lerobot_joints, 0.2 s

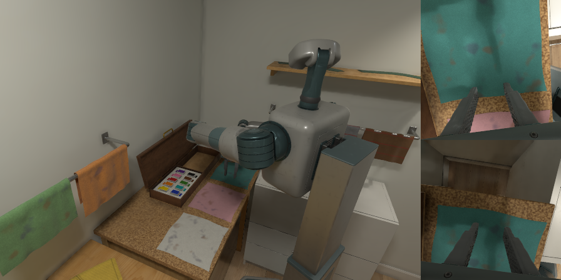R joints 46 43 -58 88 59 -87 -79, 611 -341 51, 0 0 -100, -90 -43 0, 49. L joints 75 -9 -112 73 80 -67 22, 529 -168 50, 0 0 -100, -90 -43 0, 50. Torso joints 882. Base. Camera -319 782 910, 66 -60 -44, -65 -75 4
{"right_j1.pos": 46.1, "right_j2.pos": 43.4, "right_j3.pos": -58.4, "right_j4.pos": 87.9, "right_j5.pos": 59.3, "right_j6.pos": -87.2, "right_j7.pos": -79.2, "right_grip.pos": 38, "left_j1.pos": 75.2, "left_j2.pos": -9.2, "left_j3.pos": -111.6, "left_j4.pos": 72.6, "left_j5.pos": 80.4, "left_j6.pos": -67.4, "left_j7.pos": 22.1, "left_grip.pos": 39, "t1.pos": 882.2, "forward.pos": 0.0, "left.pos": 0.0, "turn_left.pos": 0.0}

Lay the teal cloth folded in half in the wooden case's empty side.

{"right_j1.pos": 45.8, "right_j2.pos": 43.2, "right_j3.pos": -58.6, "right_j4.pos": 87.2, "right_j5.pos": 59.1, "right_j6.pos": -86.7, "right_j7.pos": -79.5, "right_grip.pos": 38, "left_j1.pos": 74.7, "left_j2.pos": -9.2, "left_j3.pos": -111.8, "left_j4.pos": 72.1, "left_j5.pos": 80.1, "left_j6.pos": -67.1, "left_j7.pos": 21.9, "left_grip.pos": 39, "t1.pos": 882.1, "forward.pos": 0.0, "left.pos": 0.1, "turn_left.pos": 0.0}
